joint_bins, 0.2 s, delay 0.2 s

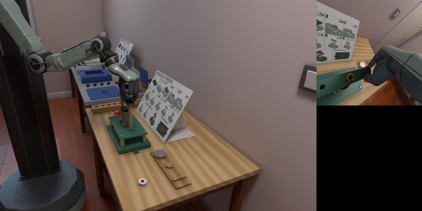R joints -51 27 87 -5 -76 4, 504 524 1011, 4 -2 -100, 70 72 2, 13, tips 17 34 149, 21 77 150, 8 54 83, -14 51 74. Torso joints 765. Base. Camera 1431 277 1397, -84 36 -40, 38 93 3

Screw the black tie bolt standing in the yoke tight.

128 128 128 128 128 128 46 125 127 128 132 129 128 128 128 128 128 128 128 128 128 128 128
